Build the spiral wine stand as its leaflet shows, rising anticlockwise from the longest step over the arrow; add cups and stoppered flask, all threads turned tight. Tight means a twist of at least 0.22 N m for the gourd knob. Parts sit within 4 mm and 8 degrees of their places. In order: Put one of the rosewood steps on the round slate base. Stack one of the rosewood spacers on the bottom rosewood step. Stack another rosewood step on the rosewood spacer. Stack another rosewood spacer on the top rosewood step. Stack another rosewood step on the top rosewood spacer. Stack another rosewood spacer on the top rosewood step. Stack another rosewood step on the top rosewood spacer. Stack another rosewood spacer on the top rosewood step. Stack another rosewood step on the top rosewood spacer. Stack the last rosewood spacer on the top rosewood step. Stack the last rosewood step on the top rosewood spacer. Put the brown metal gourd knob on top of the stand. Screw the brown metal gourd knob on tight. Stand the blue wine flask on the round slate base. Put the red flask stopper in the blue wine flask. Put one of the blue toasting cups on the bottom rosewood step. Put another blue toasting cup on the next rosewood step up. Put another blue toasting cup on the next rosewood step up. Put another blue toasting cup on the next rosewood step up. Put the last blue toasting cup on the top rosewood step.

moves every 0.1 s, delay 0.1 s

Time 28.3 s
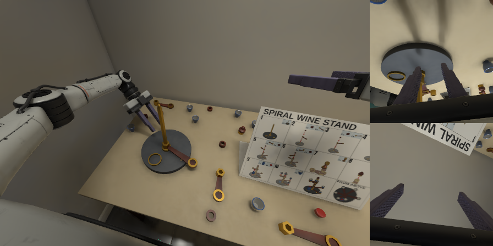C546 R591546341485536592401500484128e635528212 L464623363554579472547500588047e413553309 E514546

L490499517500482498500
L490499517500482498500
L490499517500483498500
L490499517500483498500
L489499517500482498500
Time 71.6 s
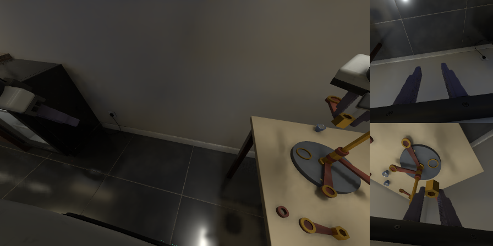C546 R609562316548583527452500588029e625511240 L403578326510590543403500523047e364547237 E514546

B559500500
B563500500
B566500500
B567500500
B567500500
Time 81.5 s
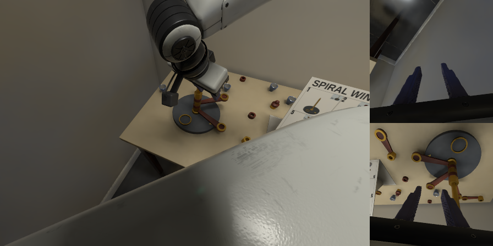C557 R524575328535584542423499564046e573495317 L365575251483590540408500460047e387543156 E477557

R541492513499497499500
R538503525500496499500e549516487
R535511533500496499500e544521488
R530516537500497499500e535524491
R527519540500497500500e528524491
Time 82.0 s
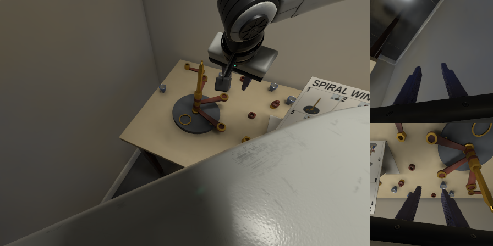C557 R546576341532584544419500558046e599505311 L365575251483590540408500460047e387543156 E477557

R524521541501497500500
R523522542501497500500
R523523542501496499500e516525495
R523522542501496499500e514527496
R523522542501497500500e510523497
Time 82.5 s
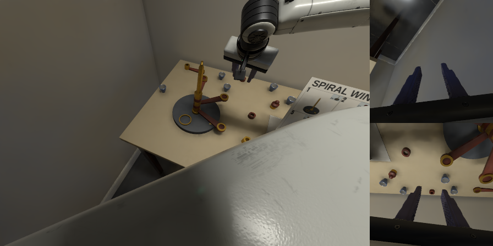C557 R558586362529584546415501553046e609518308 L365575251483590540408500460047e387543155 E477557

R523523542501497500500
R523523542501497500500
R523522542501496500500
R523522542501496500500
R522522542501497500500
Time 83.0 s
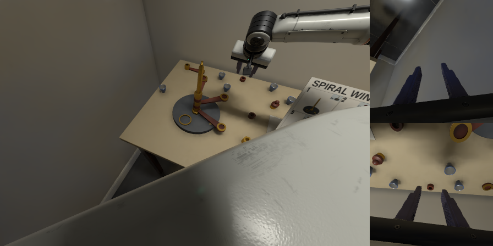C557 R571599385527584547412501548046e610524308 L365575251483590540408500460047e387543155 E477557

R522522542501497500500
R522523542501496500500
R522524541500496501500
R522524540501497501500
R520525538501497500500
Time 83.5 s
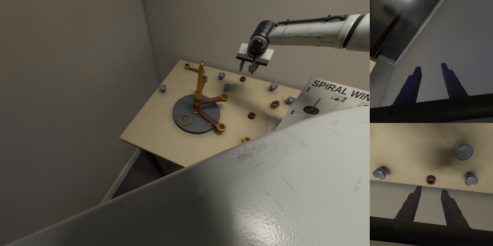C557 R583612407524584548410500543046e602529315 L365575251483590540408500460047e387543155 E477557

R516525533501497500500
R511523523
R505519512501499500500
R501511505
hold
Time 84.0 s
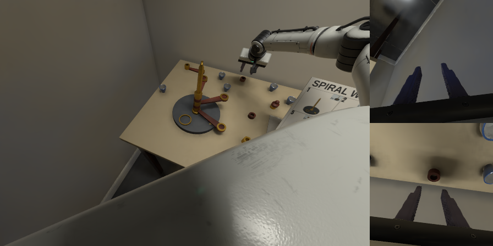C557 R589624420522584550408500540046e594537320 L365575251483590540408500460047e387543155 E477557

hold
hold
R500508500
R500516500
R499519500
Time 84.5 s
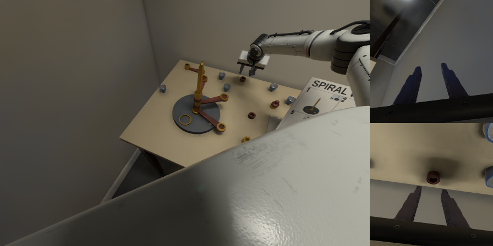C557 R590627420522584550408500540046e593539321 L365575251483590540408500460047e387543156 E477557

R499517500
R500514499
R500511500
R499506500
R499502500
